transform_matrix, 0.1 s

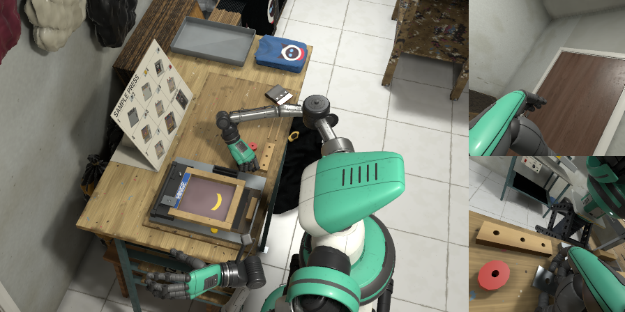R 401 -353 7, 0 -1 -100, -89 45 0, 24, tips 16 20 106, 17 73 107, 6 44 74, -10 40 66, -22 39 60. L 449 327 457, 99 -12 -9, -15 -89 -43, 96, tips 15 12 123, 21 -106 124, 4 -106 125, -13 -107 122, -28 -104 102. Base. Camera 166 878 1640, 14 -61 -78, -96 -26 4
right matrix: -0.452 -0.892 -0.003 0.401 -0.892 0.452 -0.013 -0.353 0.013 -0.003 -1.000 0.007; gripper: 0.024; thumb: 0.016 0.020 0.106; index: 0.017 0.073 0.107; middle: 0.006 0.044 0.074; ring: -0.010 0.040 0.066; little: -0.022 0.039 0.060
left matrix: 0.024 -0.150 0.988 0.449 -0.443 -0.888 -0.124 0.327 0.896 -0.435 -0.088 0.457; gripper: 0.096; thumb: 0.015 0.012 0.123; index: 0.021 -0.106 0.124; middle: 0.004 -0.106 0.125; ring: -0.013 -0.107 0.122; little: -0.028 -0.104 0.102
base: 0.000 0.000 0.000

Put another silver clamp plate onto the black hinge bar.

right matrix: -0.453 -0.891 0.001 0.403 -0.891 0.453 -0.015 -0.355 0.013 -0.007 -1.000 0.004; gripper: 0.023; thumb: 0.016 0.018 0.106; index: 0.017 0.068 0.108
left matrix: 0.025 -0.151 0.988 0.450 -0.444 -0.888 -0.124 0.326 0.896 -0.435 -0.089 0.457
